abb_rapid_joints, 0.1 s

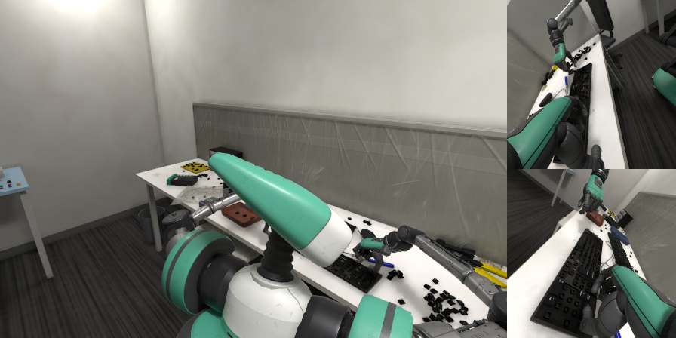R joints 109 47 -93 89 114 -50 -37, 612 -96 53, 3 9 -100, 35 93 10, 14, tips 17 25 111, 17 65 108, 6 43 74, -10 40 66, -21 39 59. L joints 86 63 -58 94 111 -80 -53, 550 238 81, 0 -1 -100, -15 99 -1, 34, tips 15 -13 109, 15 -81 110, 6 -43 74, -10 -40 66, -21 -39 59. Torso joints 107. Base. Camera -265 -215 702, 78 54 -33, 57 -82 -1
T_ROB_R: MoveAbsJ [108.9,47.0,-93.1,89.3,114.2,-50.3,-36.6], vmax, fine, tool0;
T_ROB_R: g_MoveTo 14.4;
T_ROB_R: Set_thumb [17.0,24.7,111.0];
T_ROB_R: Set_index [17.4,64.7,108.2];
T_ROB_R: Set_middle [6.1,43.4,74.0];
T_ROB_R: Set_ring [-10.1,40.1,65.7];
T_ROB_R: Set_little [-21.3,39.4,59.4];
T_ROB_L: MoveAbsJ [86.1,62.6,-57.7,94.1,110.5,-79.7,-52.9], vmax, fine, tool0;
T_ROB_L: g_MoveTo 34.0;
T_ROB_L: Set_thumb [15.4,-13.0,109.2];
T_ROB_L: Set_index [15.4,-80.5,110.4];
T_ROB_L: Set_middle [6.0,-43.5,74.5];
T_ROB_L: Set_ring [-9.5,-40.1,65.8];
T_ROB_L: Set_little [-21.3,-39.3,59.2];
Set_torso [107.1];
Set_base [0.0,0.0,0.0];

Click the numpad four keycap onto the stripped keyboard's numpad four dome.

T_ROB_R: MoveAbsJ [118.6,45.5,-101.9,99.6,96.9,-44.5,-0.7], vmax, fine, tool0;
T_ROB_R: g_MoveTo 9.7;
T_ROB_R: Set_thumb [17.0,29.0,107.5];
T_ROB_R: Set_index [17.6,64.4,107.2];
T_ROB_R: Set_middle [5.8,43.2,74.1];
T_ROB_R: Set_ring [-10.2,40.1,65.8];
T_ROB_R: Set_little [-21.0,39.4,59.4];
T_ROB_L: g_MoveTo 34.4;
T_ROB_L: Set_thumb [15.3,-12.9,109.5];
T_ROB_L: Set_index [15.4,-80.6,110.5];
T_ROB_L: Set_middle [5.7,-43.5,73.8];
T_ROB_L: Set_ring [-9.6,-40.2,65.6];
T_ROB_L: Set_little [-21.0,-39.1,58.7];
Set_base [-0.2,-0.1,0.0];
